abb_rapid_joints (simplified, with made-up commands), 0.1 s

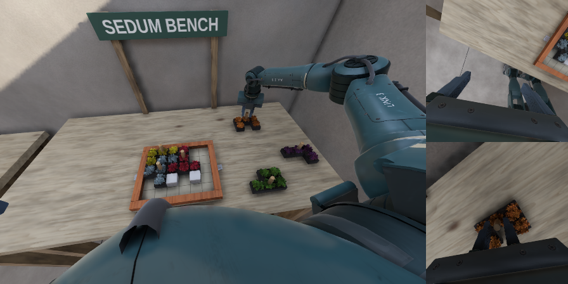R joints 94 44 -116 63 -86 64 -128, 599 -391 913, 16 -11 -98, -54 -84 0, 27. L joints 140 87 -120 127 104 -104 41, 310 361 1095, 0 0 -100, 0 -100 0, 110. Torso joints 429. Base. Head -20 48. Camera 104 -27 1355, 63 -23 -74, -34 -94 0
T_ROB_R: MoveAbsJ [93.9,43.6,-115.8,62.6,-85.6,64.1,-127.9], v10, fine, tool0;
T_ROB_R: g_MoveTo 27.1;
T_ROB_L: MoveAbsJ [140.2,86.9,-120.1,127.1,104.4,-104.4,41.4], v10, fine, tool0;
T_ROB_L: g_MoveTo 110.0;
Set_torso [428.7];
Set_base [0.0,0.0,0.0];
Set_head [-20.0,47.9];

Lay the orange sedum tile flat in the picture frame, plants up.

T_ROB_R: MoveAbsJ [93.5,43.5,-115.7,62.4,-85.7,63.8,-128.0], v40, fine, tool0;
T_ROB_R: g_MoveTo 0.1;
